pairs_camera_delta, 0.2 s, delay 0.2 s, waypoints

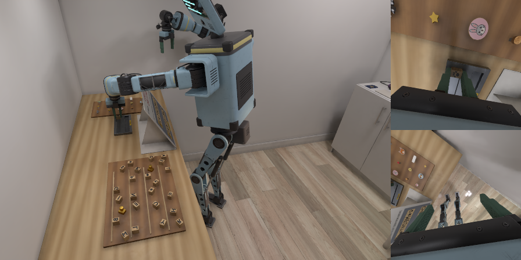R -192 -558 1709, -2 83 56, 49 -48 73, 110. L -495 -92 1590, -2 83 55, 97 -12 22, 24. Base. Camera 849, 2 -83 -56

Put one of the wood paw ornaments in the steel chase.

R: position x=+0 y=+0 z=+0 | L: position x=+0 y=+0 z=+0 rotation rx=-0.1 ry=-0.3 rz=-0.1 grip=+14 | base forward=+0 left=+0 turn_left=+0.0
